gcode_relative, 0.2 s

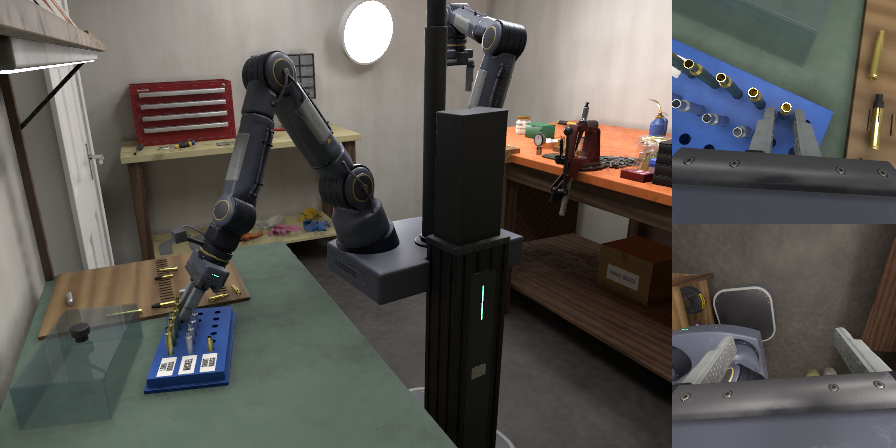R 302 -347 408, 0 0 -100, 0 -100 0, 110. L -53 657 47, 2 56 -83, 100 -2 0, 19. Base. Camera -1065 839 547, 84 -45 -31, -48 -87 -4

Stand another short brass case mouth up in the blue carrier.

T1 G91 G1 X0.0 Y0.4 Z0.1
T2 G91 G1 X1.7 Y-6.2 Z6.7 A-0.1 B0.0 C-2.3 S19.2
